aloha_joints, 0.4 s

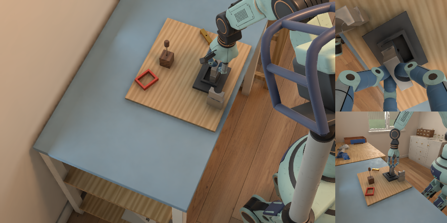R joints 5 27 117 8 27 23, 434 -22 890, 6 5 -100, 82 -57 2, 5, tips 0 -10 145, 13 7 147, -7 2 146. Torso joints 286. Base. Camera -162 729 2392, 35 -30 -89, -68 -74 -2
[0.079, 0.465, 2.035, 0.147, 0.467, 0.394, 0.03, 0.000, -0.010, 0.145, 0.013, 0.007, 0.147, -0.007, 0.002, 0.146, 0.286, 0.000, 0.000, 0.000]

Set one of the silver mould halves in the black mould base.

[0.078, 0.448, 2.036, 0.142, 0.483, 0.400, 0.08, 0.000, -0.013, 0.145, 0.015, 0.008, 0.147, -0.012, 0.005, 0.146, 0.286, 0.000, 0.000, 0.000]
